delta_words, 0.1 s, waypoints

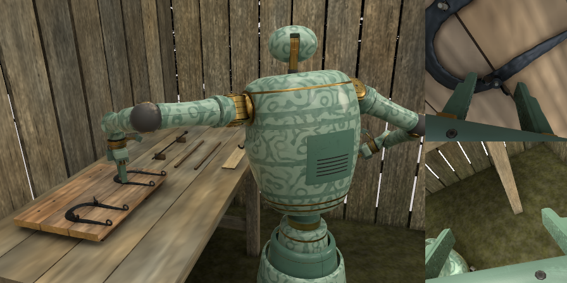R 636 721 1665, -78 54 31, 44 13 89, 110. L -366 571 1234, 2 100 -1, 43 -1 -90, 48. Base. Camera 1448, -2 34 94, 100 5 0

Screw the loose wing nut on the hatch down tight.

R up 1 tipaway 0 L right 0 close 1 B500500500
